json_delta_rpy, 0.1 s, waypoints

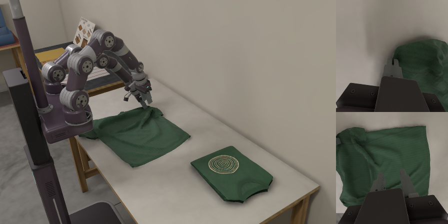R 490 -57 246, 22 4 -98, 17 -98 0, 39. L 606 238 30, 34 -13 -93, -16 -98 8, 3. Base. Camera -229 -1605 1137, 42 76 -50, 86 -51 -6

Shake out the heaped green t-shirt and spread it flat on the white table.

{"right": {"position": {"x": -0.3, "y": 1.2, "z": -0.2}}, "left": {"position": {"x": -1.0, "y": -2.5, "z": 0.4}, "rotation": {"roll": 0.0, "pitch": 0.2, "yaw": -0.5}}, "base": {"forward": 6.2, "left": -9.6, "turn_left": 1.2}}
